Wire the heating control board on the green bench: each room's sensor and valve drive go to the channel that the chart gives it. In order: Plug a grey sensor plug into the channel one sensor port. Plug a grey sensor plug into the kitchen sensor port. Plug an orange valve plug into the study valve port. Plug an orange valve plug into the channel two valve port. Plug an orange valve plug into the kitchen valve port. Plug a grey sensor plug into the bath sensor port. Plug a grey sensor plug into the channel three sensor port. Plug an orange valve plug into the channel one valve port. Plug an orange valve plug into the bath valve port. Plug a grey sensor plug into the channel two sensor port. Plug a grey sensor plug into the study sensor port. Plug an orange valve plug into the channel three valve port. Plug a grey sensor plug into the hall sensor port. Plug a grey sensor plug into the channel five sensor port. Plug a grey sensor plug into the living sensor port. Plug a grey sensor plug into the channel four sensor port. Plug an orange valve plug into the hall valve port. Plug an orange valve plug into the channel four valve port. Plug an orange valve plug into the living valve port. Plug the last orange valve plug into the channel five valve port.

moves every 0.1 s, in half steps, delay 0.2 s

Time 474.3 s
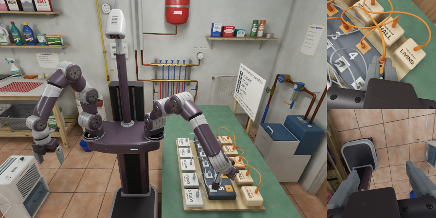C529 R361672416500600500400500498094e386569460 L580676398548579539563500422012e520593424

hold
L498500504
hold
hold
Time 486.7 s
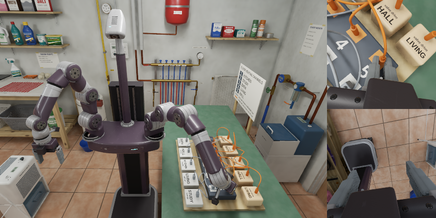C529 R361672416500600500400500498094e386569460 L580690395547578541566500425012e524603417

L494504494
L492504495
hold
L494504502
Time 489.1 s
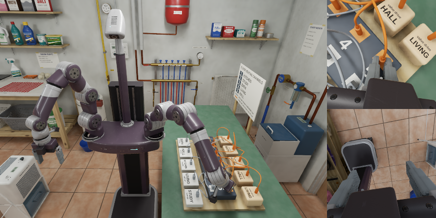C529 R361672416500600500400500498094e386569460 L579690396546579540565500424012e523601418

L506504506
L508506505
hold
L506504501
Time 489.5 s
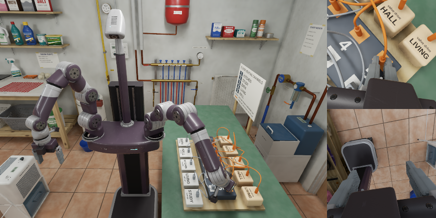C529 R361672416500600500400500498094e386569460 L579690396546579540565500424012e523602418

L506504501
L507506500
L507506500
L508504497
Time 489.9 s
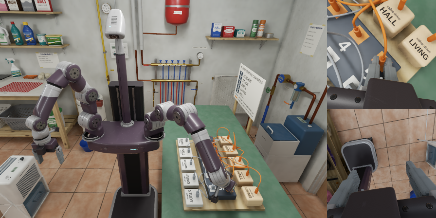C529 R361672416500600500400500498094e386569460 L580690396546579540566500425012e524602418

hold
L508504497
L508506497
L505504497
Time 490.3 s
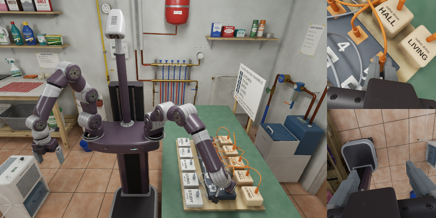C529 R361672416500600500400500498094e386569460 L580690396546579541566501425012e524603418

L502504496
hold
L504504495498500501500
L501504494
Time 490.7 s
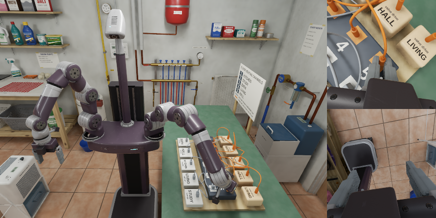C529 R361672416500600500400500498094e386569460 L581690396546579541566501425012e524603418

L500504493
hold
L497504495
L497504495
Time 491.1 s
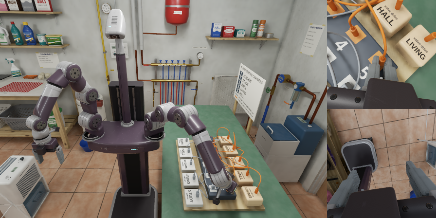C529 R361672416500600500400500498094e386569460 L581690395546579541566501425012e524604417

L496504493
L494504494
L494504494
hold
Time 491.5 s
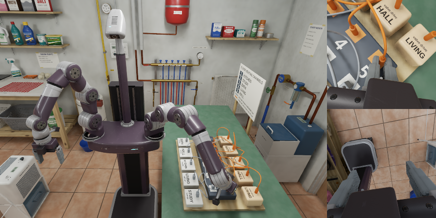C529 R361672416500600500400500498094e386569460 L581690394546579541566501425012e524604417

hold
L496504500
hold
L493502500
L492504498
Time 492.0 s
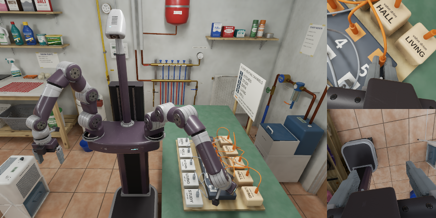C529 R361672416500600500400500498094e386569460 L580690394546579541566500425012e524604417

L491504501
hold
hold
L493502504
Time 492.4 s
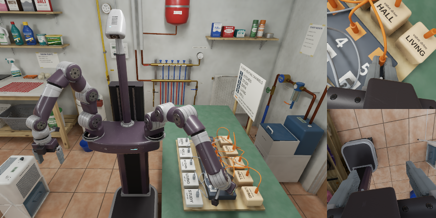C529 R361672416500600500400500498094e386569460 L580690394547579541566500425012e523604417

L492504505
hold
L493504504
L493504504
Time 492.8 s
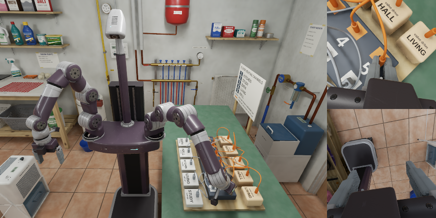C529 R361672416500600500400500498094e386569460 L579690394547579540566500425012e523603417

L494504506
L494504509
hold
hold
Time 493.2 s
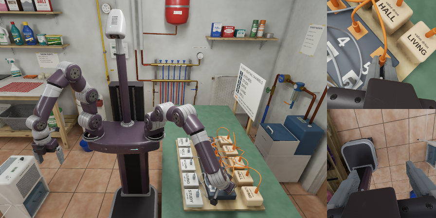C529 R361672416500600500400500498094e386569460 L579690394547579540566500424012e523603417

L496504509
hold
L496504512
L497504511
hold
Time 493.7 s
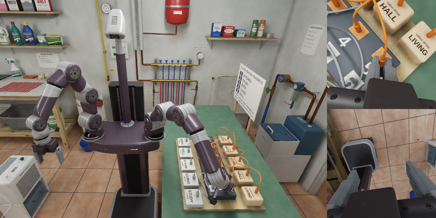C529 R361672416500600500400500498094e386569460 L578690394546579540565499424012e522602418

L501504509
L501504509
L501506509
hold
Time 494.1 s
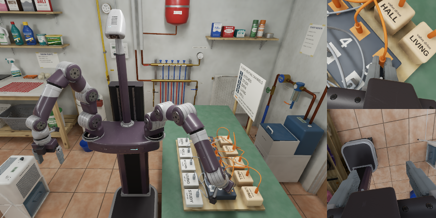C529 R361672416500600500400500498094e386569460 L578690395546579540566500424012e522602418

hold
L501504509501502502500
L501504509501508502500
L499504510504512502500
L499508510504508502500
